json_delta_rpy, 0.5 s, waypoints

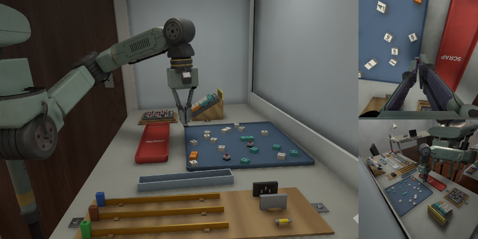R 618 151 75, 1 0 -100, -100 -7 -1, 3. Base. Camera 561 -579 288, 5 96 -29, 100 -7 -6

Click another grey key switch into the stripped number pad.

{"arm": {"position": {"x": -57.2, "y": 183.2, "z": -1.1}, "rotation": {"roll": 0.3, "pitch": 0.4, "yaw": -5.1}, "grip": 0.00}, "base": {"forward": -0.2, "left": 0.0, "turn_left": 0.0}}
